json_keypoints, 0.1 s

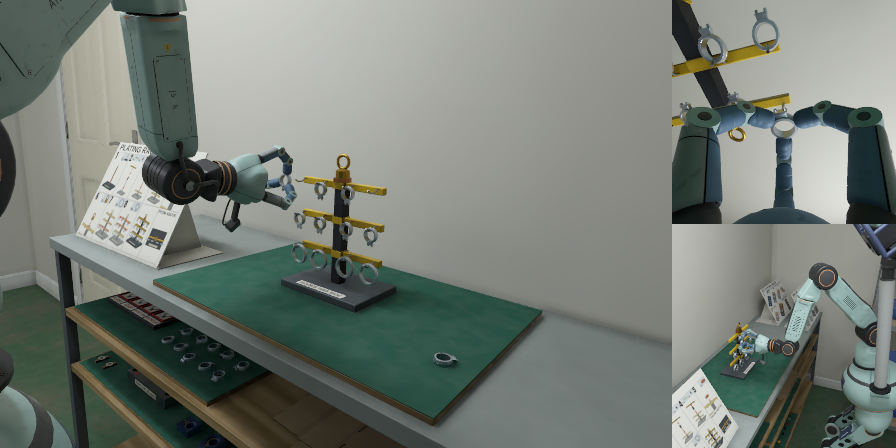R 565 200 233, 99 0 -10, 7 74 67, 23, tips 0 -19 131, 17 10 131, -17 10 131. Base. Camera -63 -444 356, 75 62 -23, 64 -77 4
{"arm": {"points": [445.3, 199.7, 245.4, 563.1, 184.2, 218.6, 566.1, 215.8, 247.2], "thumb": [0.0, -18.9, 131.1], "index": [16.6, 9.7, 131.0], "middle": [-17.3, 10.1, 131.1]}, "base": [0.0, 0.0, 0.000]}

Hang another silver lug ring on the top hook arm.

{"arm": {"points": [444.5, 200.4, 245.0, 563.1, 190.2, 224.0, 564.9, 210.8, 242.8], "thumb": [0.0, -10.9, 126.1], "index": [4.5, 3.7, 122.9], "middle": [-4.4, 3.0, 122.1]}, "base": [-0.1, 0.1, 0.000]}
